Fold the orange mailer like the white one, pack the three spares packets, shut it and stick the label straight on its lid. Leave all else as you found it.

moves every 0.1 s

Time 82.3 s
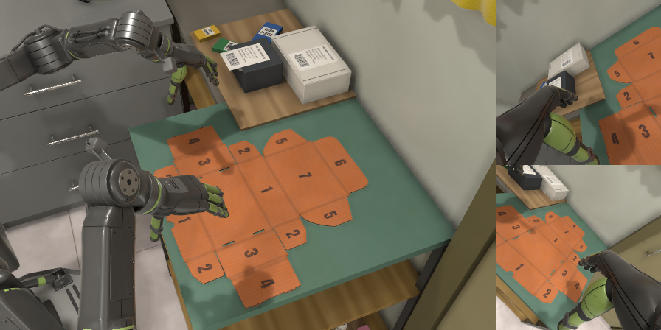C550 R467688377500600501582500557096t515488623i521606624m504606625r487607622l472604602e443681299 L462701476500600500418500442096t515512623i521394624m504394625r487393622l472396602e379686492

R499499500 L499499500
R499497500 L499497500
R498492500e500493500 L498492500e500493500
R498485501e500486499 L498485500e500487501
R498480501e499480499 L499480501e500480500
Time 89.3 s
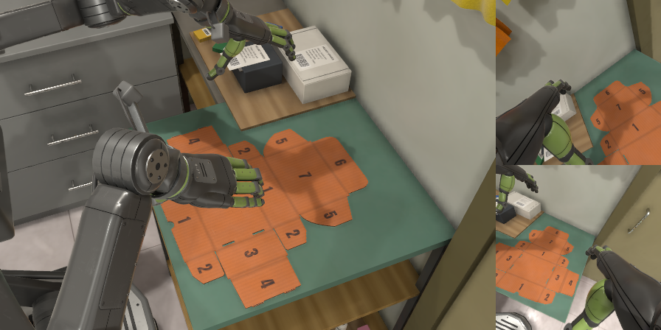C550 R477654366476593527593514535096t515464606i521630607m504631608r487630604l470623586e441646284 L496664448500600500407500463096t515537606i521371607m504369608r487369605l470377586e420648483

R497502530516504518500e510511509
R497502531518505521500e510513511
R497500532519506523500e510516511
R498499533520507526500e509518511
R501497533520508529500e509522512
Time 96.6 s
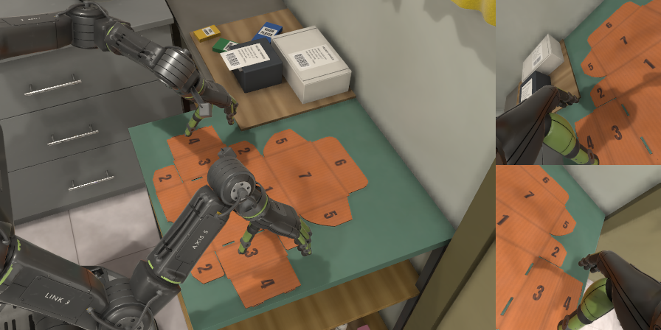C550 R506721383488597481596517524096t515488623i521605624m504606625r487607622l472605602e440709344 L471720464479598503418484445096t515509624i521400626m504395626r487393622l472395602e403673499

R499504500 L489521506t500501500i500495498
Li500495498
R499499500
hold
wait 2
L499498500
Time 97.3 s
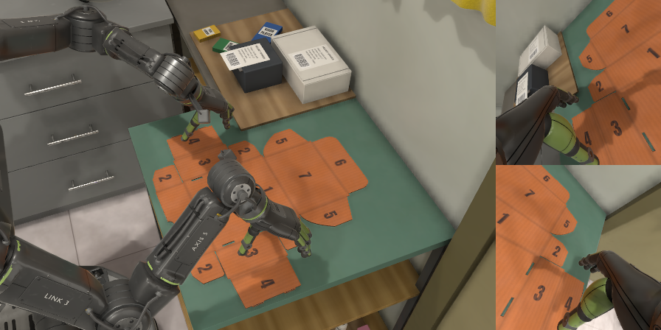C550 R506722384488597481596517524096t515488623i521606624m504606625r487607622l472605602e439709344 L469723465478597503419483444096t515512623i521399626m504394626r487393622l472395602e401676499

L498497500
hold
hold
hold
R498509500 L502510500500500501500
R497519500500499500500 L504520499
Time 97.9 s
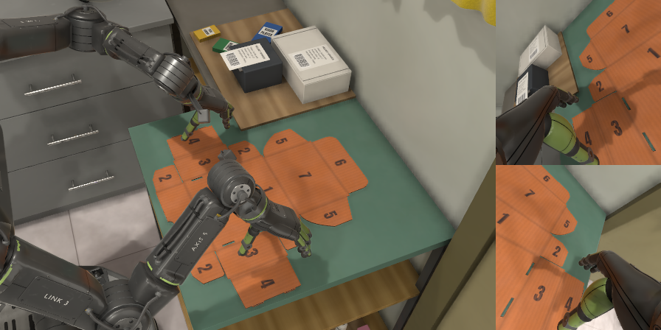C550 R506724384488597481596517524096t515488623i521606624m504606625r487607622l472605602e438710343 L470724465477597503419483444096t515512623i521399626m504394626r487393622l472395602e401677499

R497520501 L503521499
R498515500 L501516499
R498512500 L500512500
R499509500 L499509500
R499504500 L499505500
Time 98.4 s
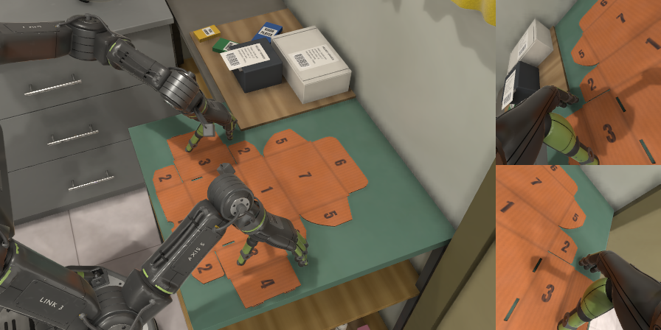C550 R505733384488597481595517525096t515488623i521606624m504606625r487607622l472605602e435713342 L471733465477597503419482445096t515512623i521399626m504394626r487393622l472395602e401681497

hold
R499499500
hold
L499499499
R494500502 L497500494
R488501503 L494501490
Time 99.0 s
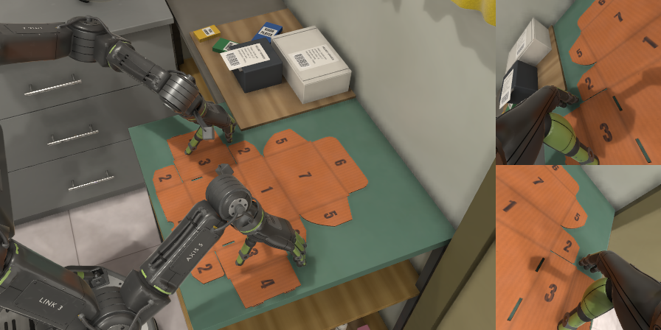C550 R504734384488597481595517525096t515488623i521606624m504606625r487607622l472605602e434713342 L470734463477597503419483444096t515512623i521399626m504393625r487393622l472395602e401681496

R482502503500501500500 L489501493
R477502502 L482502497500501501500
R470502501500502500500 L475502501499502501500m500501500
R464503501499502501500i501498501 L470502503499502501500i500496499m500502500
R461503501499502502500i501497501m501494501 L467502504500502501500
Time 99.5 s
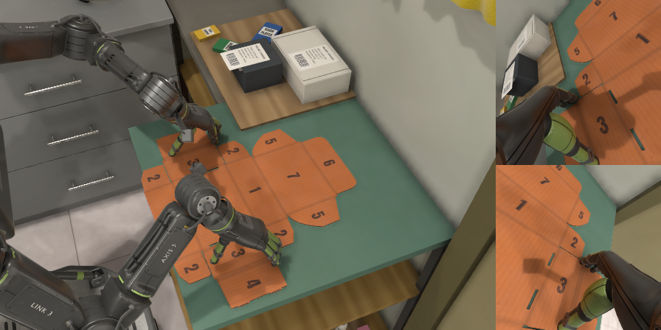C550 R490734386489598481596515522096t515488623i520609623m503612624r487607622l472605602e426718341 L459734463478597504417483447096t515512623i521395624m504393625r487393622l472395602e395683501

R461502501500502502500 L468502504500502501500i500497499
R466502500500502502500i501495502m501492502 L472502504499502501500
R473503500m501492502 L478502503m500502501
R484503500i501495502m501491502 L487502501m500503501
Rm501490502 L494502500500500502500i500502501
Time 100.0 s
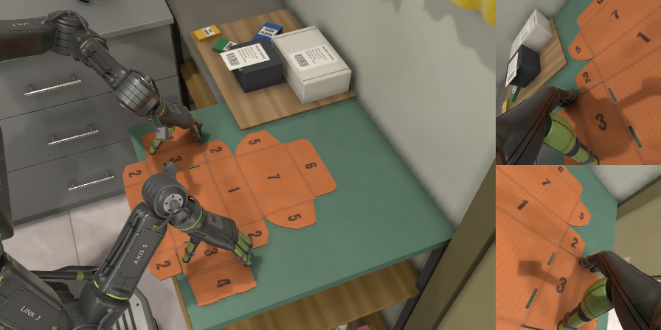C550 R477734386489598482597515519096t515488623i521607624m504610625r487607622l472605602e417722339 L449735464479598505416484449096t515512623i521392623m504392625r487393622l472395602e387684506

R496503500i501495502m501489502
Rm501489502 Li500503501m500504501
Rm501488502 L497502500i500503501m500504501
R492503500i502495502 L494502500i500503501
R489503499m501487502 L490502499i500503501m500505501
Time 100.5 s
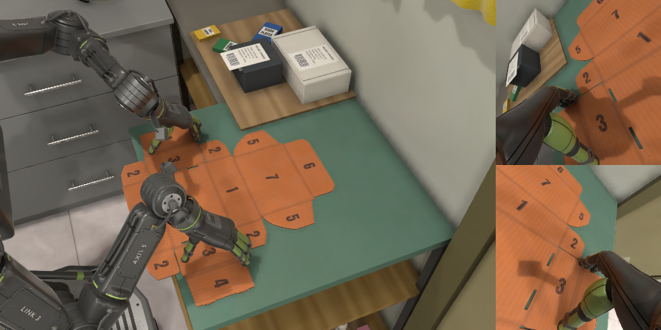C550 R476734386489598482597515519096t515488623i521605624m504609625r487607622l472605602e417722339 L448735464478597505416484449096t515512623i521393624m504393625r487393622l472395602e387684507

R488503499 L488502499i500503501
R488503499m501488501 L489502499i500504501
R491503499 L493502499m499504501
Ri501499500m500489501
hold
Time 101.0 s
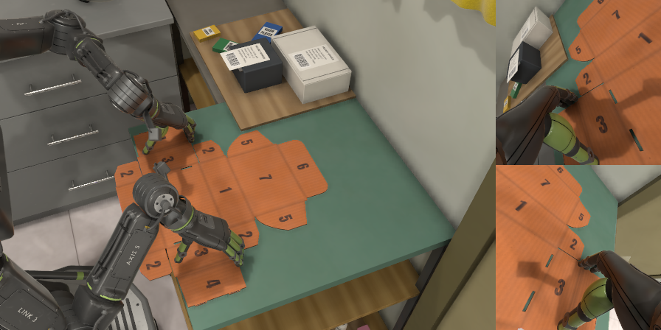C550 R474734386489598482597515520096t515488623i521603625m504606625r487607622l472605602e415723338 L445735464478597505416484449096t515512623i521395624m504395625r487393622l472395602e385684507

Ri501500500 Li501503501m500502501
R497501499t500505501m500494501r500494500l500496502 L498500499
R501490500500499502500t500511501i500501499m500499500r500488500l500492504 L501489501499501501500
R507479500502497500500t500511501r500489500 L504479499498502501500
R512477500508490496500t500513500i500503499m500503499r500489500l500497502 L503479482496505498500i500499500m500498500
R513483500514483492500t500507501i500499500m500496500r500501500 L499487461493509495500i500497499
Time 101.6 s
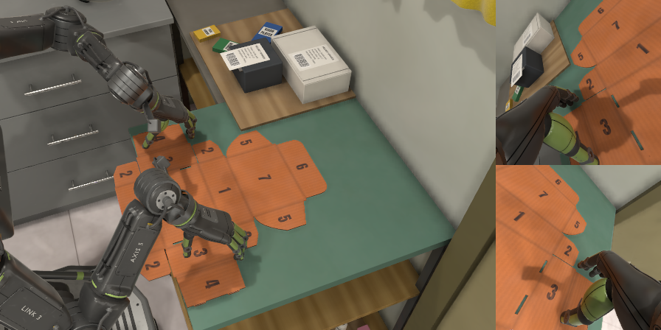C550 R476728386492599486595512527086t515501624i521600626m504605625r487593622l472598606e418722338 L446728462479598503414483453096t515512623i521397625m504396626r487393622l472395602e386682507

R512489500517480490500t500504500i500500499r500497500l500505498 L495493450492511493500m500498499e508508490
R510493500517479490500t500502500i500493499m500487500r500496500l500495502 L493496447491512493500e509510488
R509495500517479490500m500488500r500496500l500491504 L493498446491512493500e510512486
R510496500517480490500i500495498m500489500r500497500l500495502 L494500449491511493500
R510497501517480490500m500495500l500497501 L495506461493509495500
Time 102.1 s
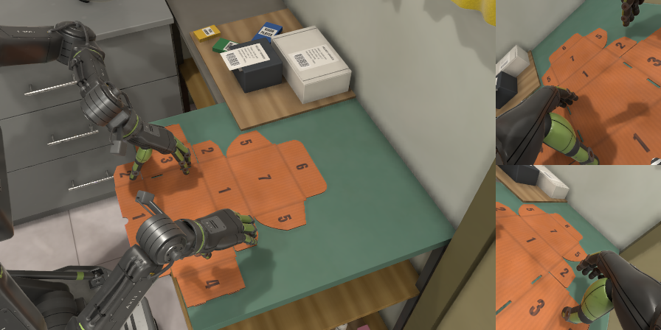C550 R483724388510598518577481561070t515506625i521592625m504590625r488589622l472591609e411721323 L444727433491599490404489475096t515512623i522394624m504394625r487393622l472395602e392688500

R510497501517479490500m499500500 L496514475495506496500
R510497501517479490500t500513500i500493501m500497500e497493481 L497518487498503495500
R510497501517480491500t499500500i500497500m500499500e502495488 L498518496500501493500
R510497502518480491500t500506500i500495500m500497500e507496496 L498513500502500489500
R511497501518480490500t500494500i500501500m500501500e512498505 L496509501504500486500
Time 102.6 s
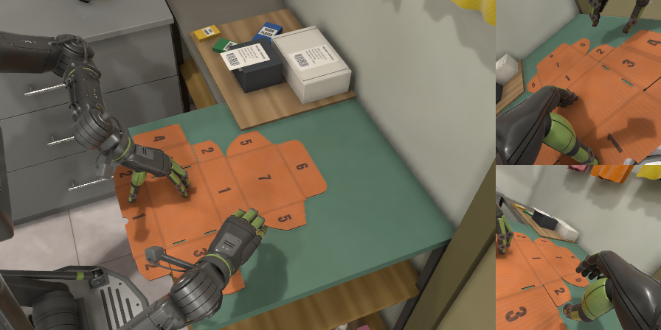C550 R490722389513584552544448573061t515511625i521586625m504587625r488588622l473588610e411718314 L443736426502599488402500481096t515512623i522394624m504394625r487393622l472395602e388695497

R511498502517480490500m500501500e517500514 L495503500505500485500
R511498502517479490500e524499521 L495499499505500486500
R512501503517479489500 L495498499505499486500
R511505504516481490500 L495499499505499486500
R506513505511487493500 L495499499505500486500
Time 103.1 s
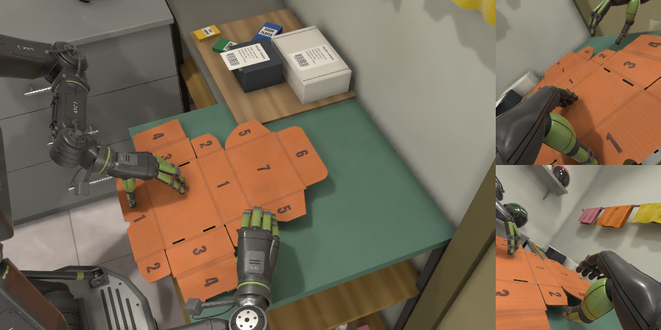C550 R496722391502561579505421561066t515507625i521587626m504587625r488588622l473588610e424716325 L442736425529596497406528482096t515512623i522394624m504394625r487393622l472395602e383700496

R501519505506493497500 L496499499505500487500
R499514503 L497499499504500492500
R499505501 L498500500
R499500500499500499500 Le502498501
hold
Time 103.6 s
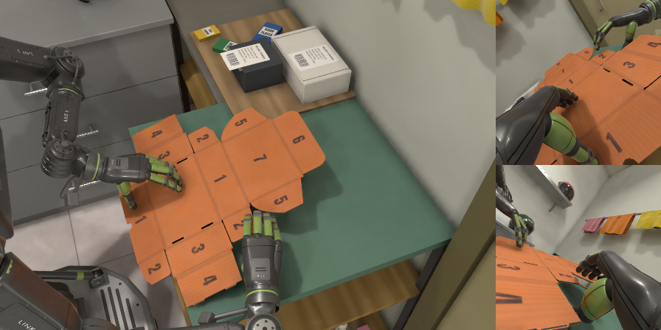C550 R497728393499557582499418557066t515507625i521587626m504587625r488588622l473588610e428715329 L441735425540592502410540485096t515512623i522394624m504394625r487393622l472395602e381702495

hold
R496499508t500504500i500496500m500494500r500494500l500498500
R492499515t500510500i500490500m500488500r500488500l500491500
R490500517499501501500t500510500i500489500m500488500r500488500
R492500515t500510500i500490500m500495500r500495500 L500500500499500500500
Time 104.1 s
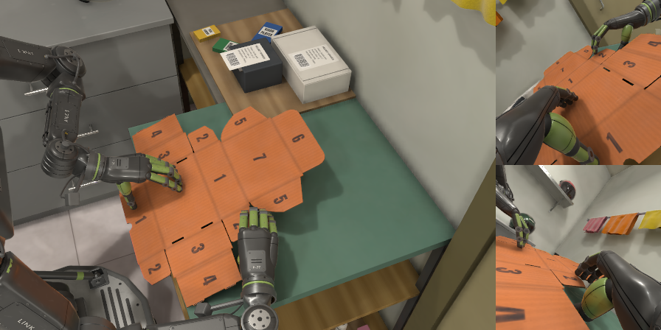C550 R494728398499558582499418558048t515515625i521579626m504577625r488578622l473579610e426717330 L441735425540592502410540485096t515512623i522394624m504394625r487393622l472395602e381702495

R495501508t500503500m500496500r500496500l499501499 L501501501497500506500
R498502501t500503500l499498499 L502502502496500512500t500499500
R499502498t500504499i500497499l500497500 L503502501495500514500
R499502497t500502500i501500500 L503502501494500514500e508491505
R499502497i500501500l500499500 L502502502494500514500
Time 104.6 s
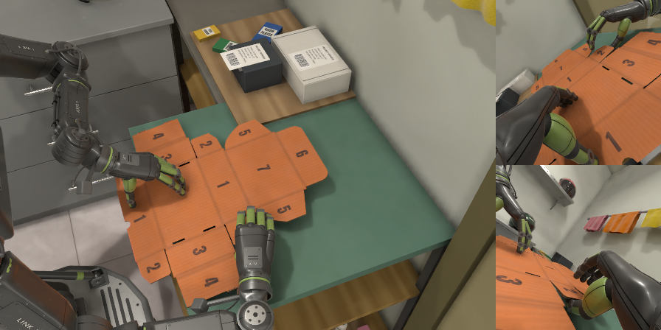C550 R493730399499558582500418558036t515521624i521572625m504573625r488574622l473576609e425718331 L442737425520598494404519482096t515512623i522394624m504394625r487393622l472395602e384698497

R499502498t500499500 L503502502494500515500t501500500
L503500502495500516500
L503499501496500516500m500500501
L501501501498500512500
Rt500502499
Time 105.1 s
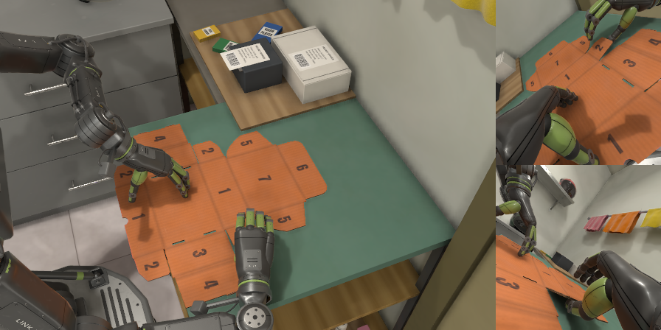C550 R493730399499558582500418558040t515519625i521573626m504573625r488574622l472576609e425718331 L443735426496599487402493481096t516512623i522394624m504394624r487393622l472395602e389694497

L498506500
Rt500503499
Rt500503500 Lm500498501
Lt499500500m500498502
hold
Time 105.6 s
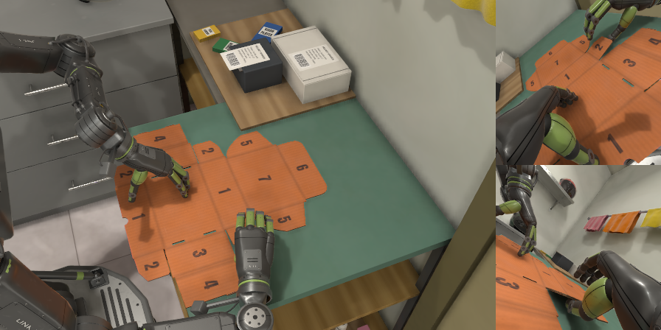C550 R493730399499558582500418558039t515520624i521573626m504573625r488574622l472576609e425718331 L443735426496599487402494481096t515512623i522394624m504394625r487393622l472395602e390694497

Rt500503500 L498508500
L498510501m500498501
L498511501
hold
L498511500m500497501
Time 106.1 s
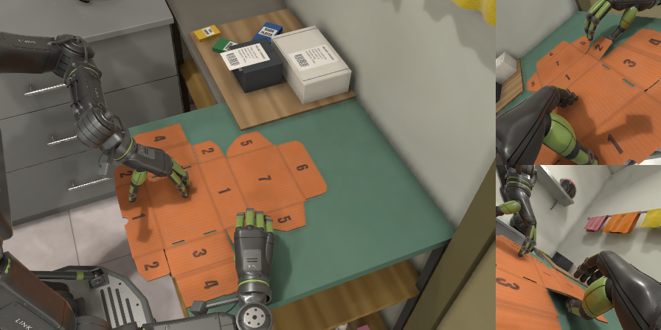C550 R493730399499558582500418558038t515521625i521573626m504573625r488574622l472576609e425718331 L443735426498599487402495481096t515512623i522394624m504395625r487393622l472395602e389694497

hold
Lm500496501
Rt501502500
hold
R498491505t501502499 L498511501
R495482511500501500500 L498512501m500495500
R492481518
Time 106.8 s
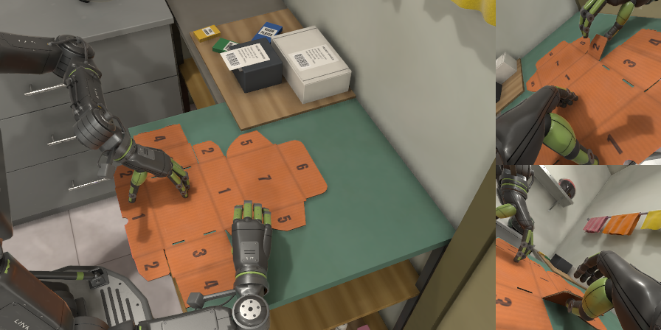C550 R492726402500558582500418558038t515520624i521573626m504573625r488574622l472576609e424718331 L443735425498599488402496481096t515512623i522394624m504395625r487393622l472395602e389694497

R491485522
R491491525
R491498526t502502500 Lm501495501
R491506525
R492513523 L498512501
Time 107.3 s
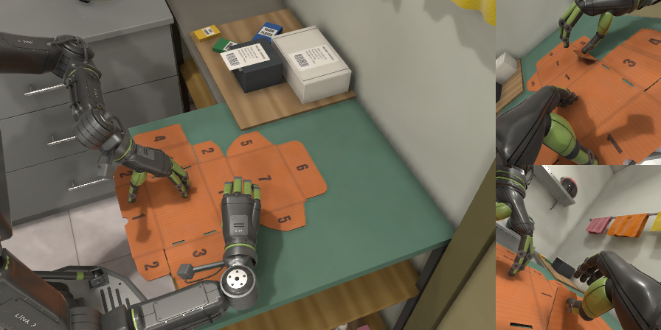C550 R487724415500558582500418558037t515521624i521573626m504573625r488574622l472576609e421721336 L443735425498599488402496481096t515512623i522394624m504394625r487393622l472395602e389695497

R494517518e497501505
R496518512e500499498
R499510505t501499501e501499496 Lm500495502
R501498500
R503482495t500498501
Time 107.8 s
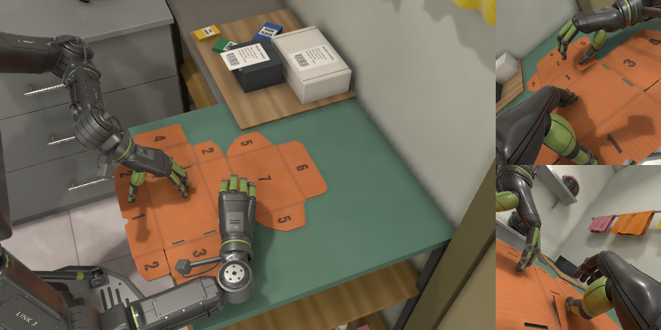C550 R485728419500558582500418558036t516522625i521573626m504573625r488574622l472576609e420721337 L443735425499599488402496481096t515512623i522394624m504394626r487393622l472395602e389695497

R505470491
R509466482
R511469471t499499500
R500480463
R483493460 Lm500494500
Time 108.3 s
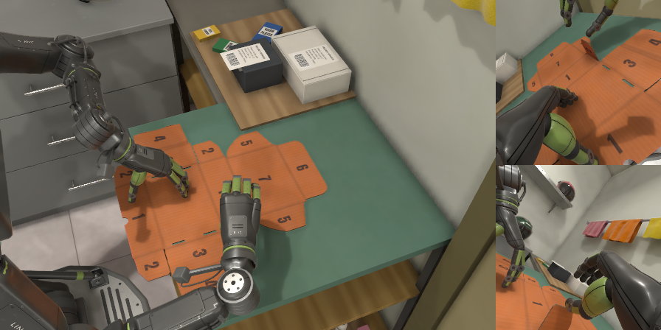C550 R486713404500558582500418558038t515520625i521573626m504573625r488574622l472576609e422718327 L443735425499599488402496481096t515512623i522394624m504394626r487393622l472395602e389695497

R468503459
R459506460
R456507461
R456507461
R457508461
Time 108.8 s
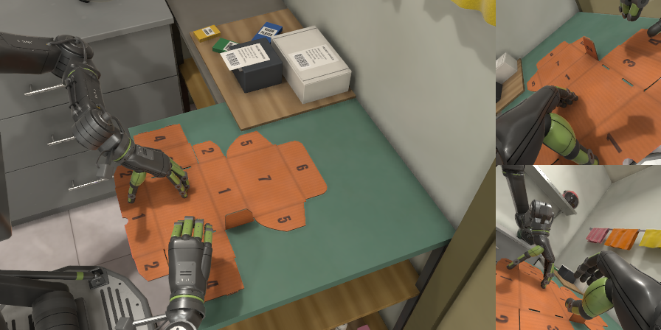C550 R463716382501558582500418558038t515520625i521573626m504573625r488574622l472576609e398720311 L443735425498599488402496481096t515512623i522394624m504393625r487393622l472395602e389695497

R457509462
R467517472e462491485
R480528485
R490535496
R496537503 Lm501495501
